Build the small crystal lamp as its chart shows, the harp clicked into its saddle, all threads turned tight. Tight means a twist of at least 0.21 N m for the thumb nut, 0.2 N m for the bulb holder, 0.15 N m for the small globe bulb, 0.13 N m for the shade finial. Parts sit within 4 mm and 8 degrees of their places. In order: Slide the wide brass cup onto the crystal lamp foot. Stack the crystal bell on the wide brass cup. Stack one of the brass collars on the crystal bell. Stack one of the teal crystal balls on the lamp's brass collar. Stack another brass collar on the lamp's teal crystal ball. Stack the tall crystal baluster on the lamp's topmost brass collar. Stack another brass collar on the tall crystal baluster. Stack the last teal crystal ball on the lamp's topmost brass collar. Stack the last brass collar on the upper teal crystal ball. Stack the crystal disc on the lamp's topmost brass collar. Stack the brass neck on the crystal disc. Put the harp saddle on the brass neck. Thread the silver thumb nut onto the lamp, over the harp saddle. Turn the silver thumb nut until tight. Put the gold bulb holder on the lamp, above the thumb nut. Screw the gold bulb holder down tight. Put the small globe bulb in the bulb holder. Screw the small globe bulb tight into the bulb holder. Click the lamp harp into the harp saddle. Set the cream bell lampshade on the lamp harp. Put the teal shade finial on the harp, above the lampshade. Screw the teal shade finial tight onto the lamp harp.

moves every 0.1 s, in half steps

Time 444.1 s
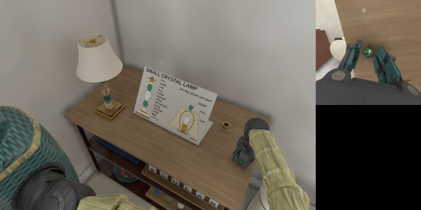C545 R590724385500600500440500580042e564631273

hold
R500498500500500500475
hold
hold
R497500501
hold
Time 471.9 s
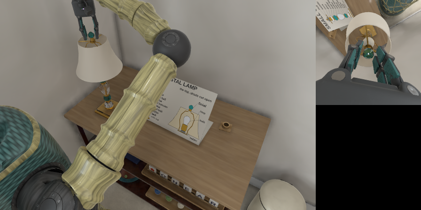C545 R423612478499600500404499472037e508585398

R500500500501446498500
hold
R498500499500498500500
R500500500500500500487
hold
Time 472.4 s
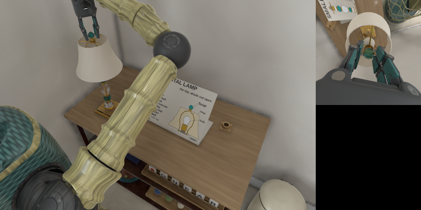C545 R423612478500600500409500458028e508588399

hold
hold
R500500500500510500490
R500500500498548499490
R498500499498584499500
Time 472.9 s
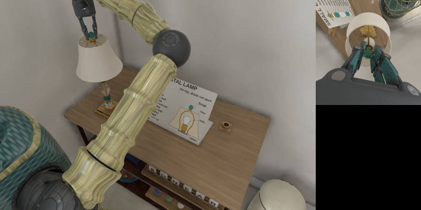C545 R423612478500600500402500481023e508586399

R498500499500600500500
R500500500499602502500
R500500500499602502500
R500502500500602500500
R499502502500604500500
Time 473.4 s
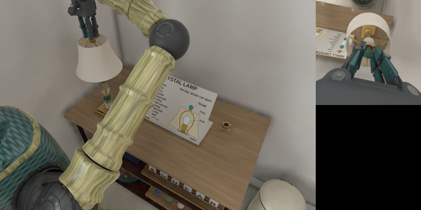C545 R423612478500600500429500571023e506575393

R499502502500604500500
R499502502500602500500
R500502500500602500500
R500502500500602500500
R499502502500602500500
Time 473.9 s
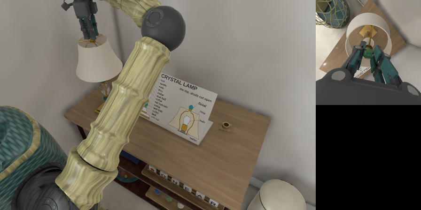C545 R423612478500600500519500598023e501564387

R497502501500602500500
R497504501500602500500e470452473
R499504502500604500500
R499504502498604499500
R499504502498602499500
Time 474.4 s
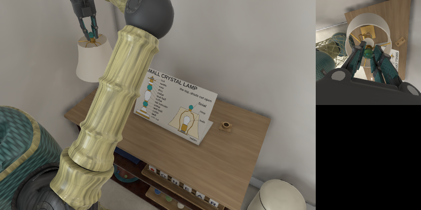C545 R423612478500600500592500539023e493552381

R499504502500602500500
R499504502500602500500e453454472
R499504502500592500500
R499504502500554500500
R499504502500518500500
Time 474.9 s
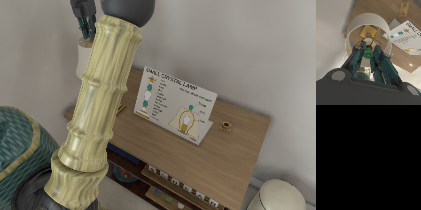C545 R423612478500600500595500467023e483541374

hold
hold
R499500502500500500500
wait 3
R500500500500500500500
hold
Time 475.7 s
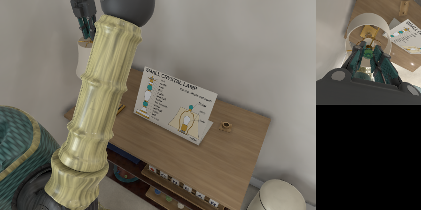C545 R423612478500600500594500466023e483541374

hold
hold
R499500502500500500514
hold
hold
hold
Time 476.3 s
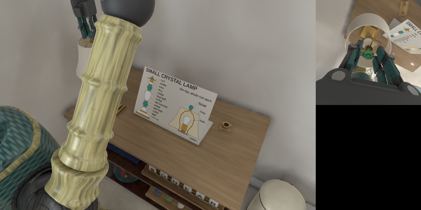C545 R423612478500600500594500466038e483541374

R499500497500498500500
R498500499500466500500
R500502500500428500500
R502504501500406500500
R502502501500398500500
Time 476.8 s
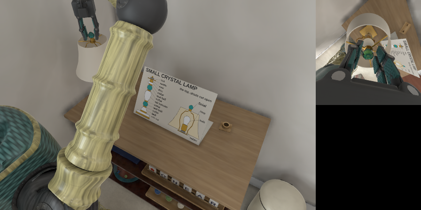C545 R423612478499600500599500511037e489547378

R498500499500398500500
R498500499500398500500
R500500500500398500500e529542524
R500500500500398500500
R498500499501398498500
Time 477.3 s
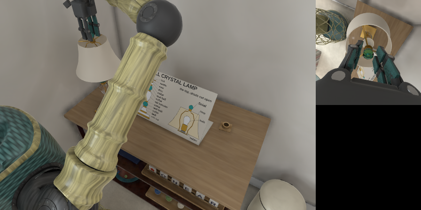C545 R423612478499600500538500593037e499559385

R499500502501398498500
R499500502500398500500
R500500500500396500500
R500500500500398500500
R498500499500398500500
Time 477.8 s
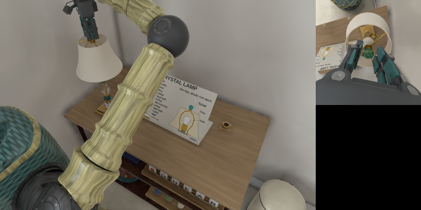C545 R423612478499600500445500583037e505572391

R498500499500398500500
R500500500501398498500
R500500500501398498500
R498500499500398500500
R498500499500398500500
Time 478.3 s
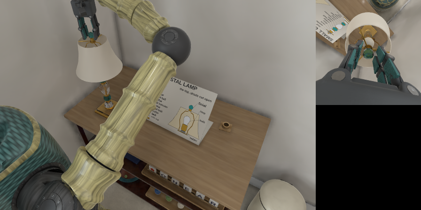C545 R423612478499600500400499501037e507583397

R500500500501398498500
R500500500501424498500
R498500499500466500500
hold
R500500500500500500487
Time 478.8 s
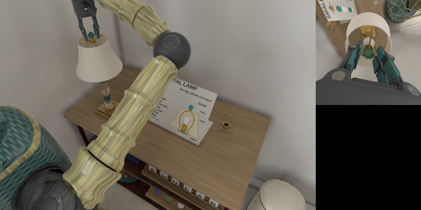C545 R423612478499600500409499458038e508588400

hold
hold
hold
R500500500500500500492
R500500500500528500500
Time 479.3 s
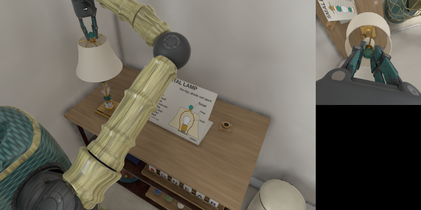C545 R423612478499600500408499460024e508588400

R500500500498570499492
R500500500498594499500
R500500500500602500500
R500500500500602500500
R500500500500602500500
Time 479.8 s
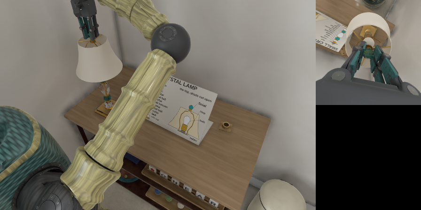C545 R423612478500600500408500538023e507579395

R499502502500604500500
R499502502500604500500
R498502499500602500500
R500502500499602502500
R499502502499602502500
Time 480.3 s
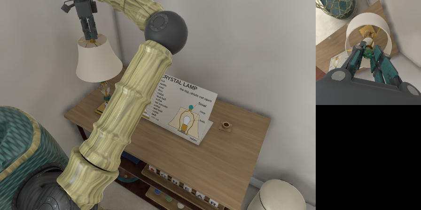C545 R423612478499600500490500599023e503568389

R499502502500602500500
R498502499500602500500
R497502501498602499500
R499502502498602499500
R499502502500602500500
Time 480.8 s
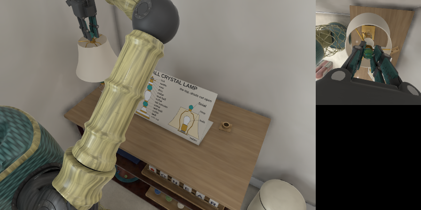C545 R423612478500600500570500571023e497556383

R497504501500604500500
R499504502500604500500e458452472
R499504502499602502500
R499504502498602499500
R499504502498574499500
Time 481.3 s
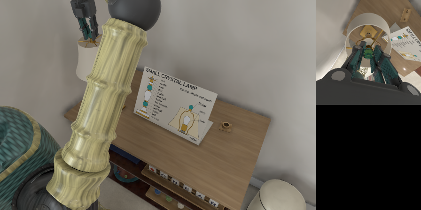C545 R423612478500600500597500474023e486544376

R499504502500532500500
R500504500500508500500
hold
R500500500500500500500
hold
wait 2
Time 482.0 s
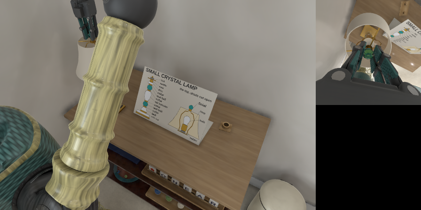C545 R423612478500600500594500466023e484542375

hold
R499500502500500500513
hold
hold
hold
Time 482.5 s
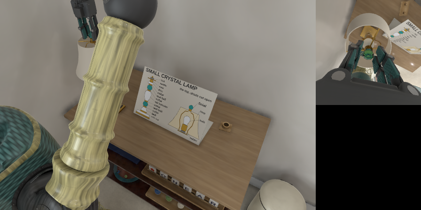C545 R423612478500600500594500466037e484542375

R498500499500478500500
R498502499500436500500
R502504501500408500500
R502502501500400500500
R498500499500398500500
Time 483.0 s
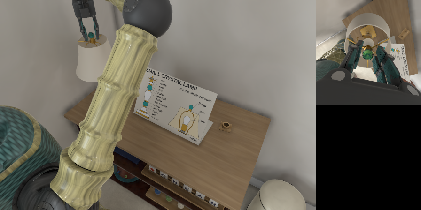C545 R423613478499600500597501526037e492550380

R498498499500398500500
R500500500500398500500e529542524
R502500501500398500500
R498500499501398498500
R498500499501396498500
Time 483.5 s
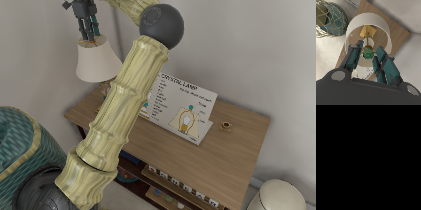C545 R423612478500600500523500597037e500562386

R499500502500398500500
R500500500500398500500
R500500500500398500500
R500500500500398500500
R500500500500398500500
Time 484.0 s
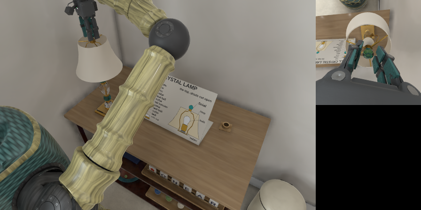C545 R423612478499600500432499574037e506575393

R500500500500398500500
R498500499501398498500
R498502499501398498500
R498500499500396500500
R500500500500398500500
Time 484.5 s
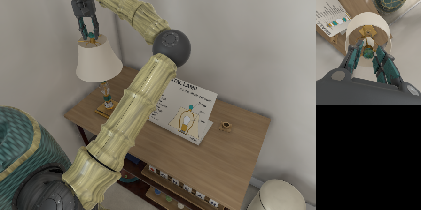C545 R423612478499600500401499485037e508585398

R500500500501418498500
R498500499501458498500
R498500499500488500500
hold
R500500500500502500488
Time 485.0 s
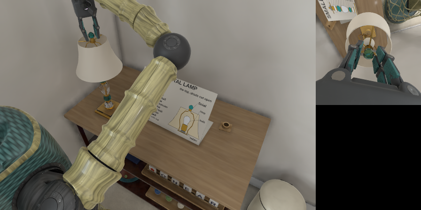C545 R423612478499600500409499457037e508589400

hold
hold
hold
R500500500500520500490
R500500500500560500490
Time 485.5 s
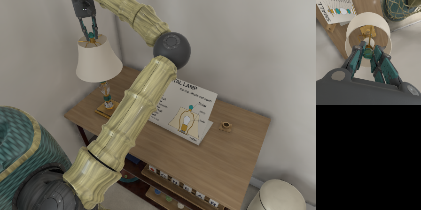C545 R423612478499600500407500464024e508588400

R500500500500590500500
R500500500498600499500
R500500500497602501500
R498500499499604502500
R498500499500604500500
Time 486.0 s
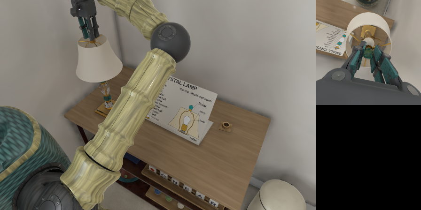C545 R423612478500600500421500561023e506578395

R499500502500602500500
R499500502499602502500
R498500499499602502500
R498500499500602500500
R498500499500602500500
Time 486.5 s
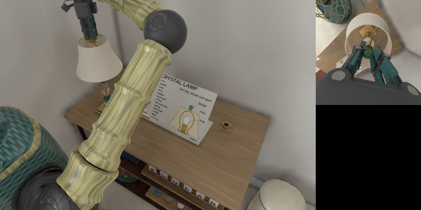C545 R423612478500600500505500600023e503567389

R497500501498604499500
R497502501498602499500
R498502499500602500500
R498502499499602502500
R497502501497602501500
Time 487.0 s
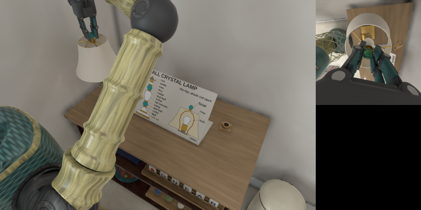C545 R423612478500600500580500559023e496555382

R497502501497602501500
R498502499500602500500
R498502499500602500500
R497502501500584500500e460462477
R497502501500542500500
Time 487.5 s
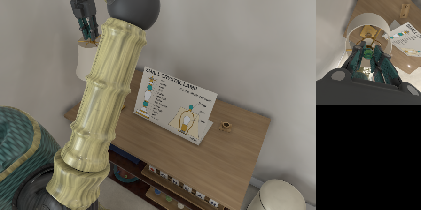C545 R423612478500600500596500472023e485544376

hold
R500502500499500502500
hold
hold
R500500500500500500500
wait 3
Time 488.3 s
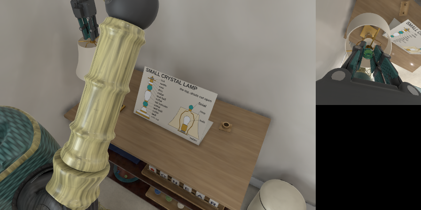C545 R423612478500600500594500466023e485543375

R500500500500500500514
hold
hold
hold
R498500499500486500500
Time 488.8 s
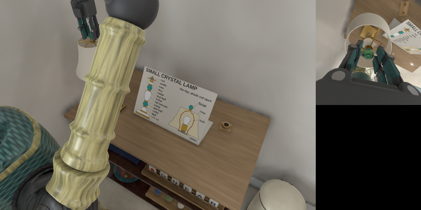C545 R423612478500600500595500468037e485543375

R498500499500446500500
R499502502500412500500
R501502503500400500500
R500500500500398500500
R498498499500398500500
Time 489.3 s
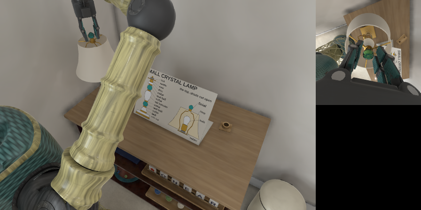C545 R423612478500600500587500549037e494553381

R498500499500396500500
R500502500500396500500
R500500500500398500500
R500500500501398498500e519538522
R500500500501398498500
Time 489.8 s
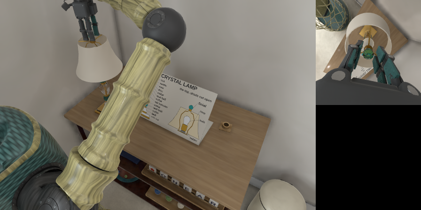C545 R423612478500600500508500600037e502565388

R498500499500398500500
R500500500500398500500
R502500501500398500500
R500500500500396500500
R498500499500398500500
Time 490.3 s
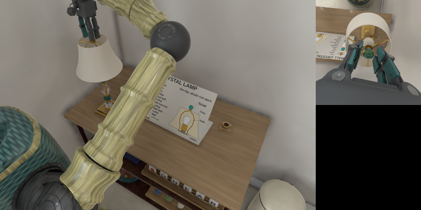C545 R423612478499600500421499562037e506577394

R499500502501398498500
R499500502501398498500
R498500499500398500500
R498500499500398500500
R500500500501410498500
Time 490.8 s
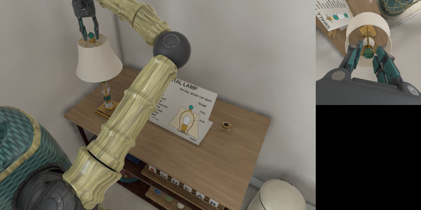C545 R423612478499600500402499479037e508587399

R500500500500448500500
hold
hold
R498500499501502498487
hold
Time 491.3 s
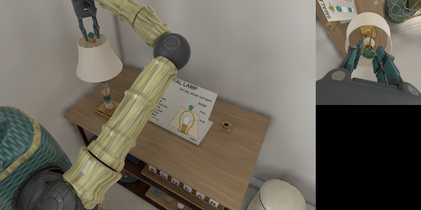C545 R423612478500600500409500458029e508589400

R498500499500500500500
R500500500
R500500500500512500490
R500500500500552500490
R500500500500588500500
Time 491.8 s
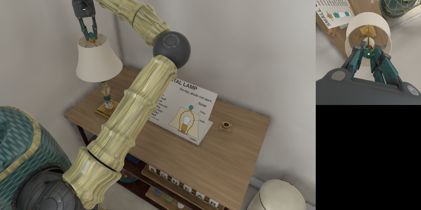C545 R423612478500600500401500483023e508587399

R500500500500602500500
R500500500498602499500
R500500500497602501500
R500500500499604502500
R498500499500604500500
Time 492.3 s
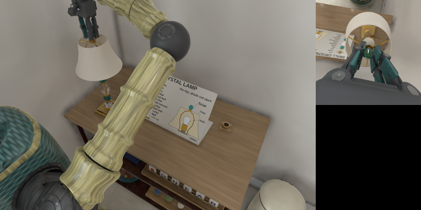C545 R423612478500600500424500565023e506577394

R497500501500602500500
R499500502499602502500
R500502500499604502500
R498502499500604500500
R497502501498602499500
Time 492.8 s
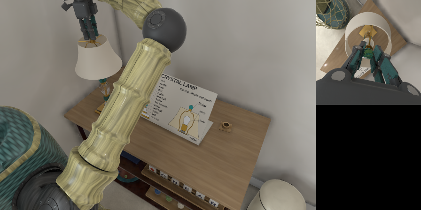C545 R423612478500600500511500599023e502566388

R499502502498602499500
R500502500500604500500
R498502499500604500500
R497502501498602499500
R497502501497602501500
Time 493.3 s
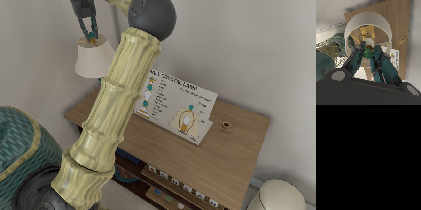C545 R423612478500600500593500538023e495554382

R498502499499602502500
R500502500500604500500
R499502502498592499500
R499502502498552499500
hold
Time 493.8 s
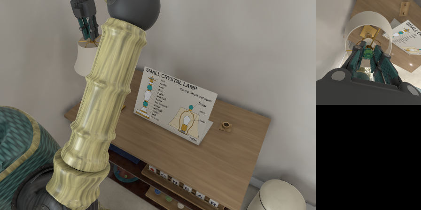C545 R423612478500600500595500468023e486544376

R500502500
hold
R500500500
hold
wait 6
R500500500500500500519
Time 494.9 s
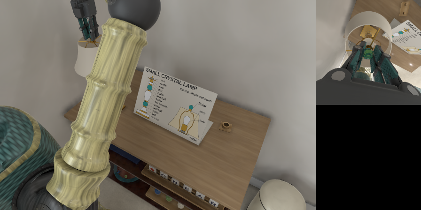C545 R423612478500600500595500467023e486544376

hold
hold
hold
hold
hold
R498480499
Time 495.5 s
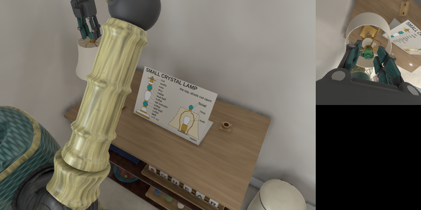C545 R423612478500600500595500467042e486544376

R498460499
R498444495
R500442485500500500520
R505452460
R508468433500500500540
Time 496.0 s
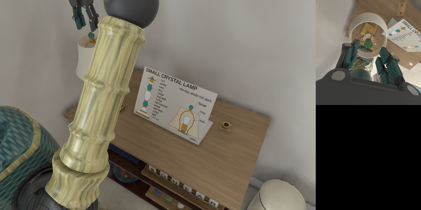C545 R423600474500600500595500467063e485540371

R508474414
R509476407498500499515
R506480413
R505482426e536494448
R506486443e544510471
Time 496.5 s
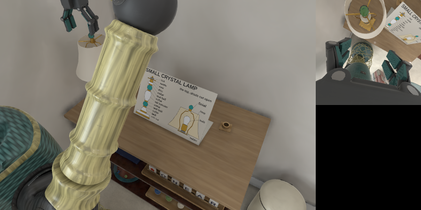C545 R425593451500600500595500467090e494535353

R505492460e533510484
R502498481
hold
hold
R499500502
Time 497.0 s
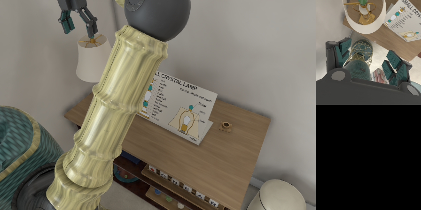C545 R426592446500600500595500467090e499536350

hold
hold
hold
hold
hold
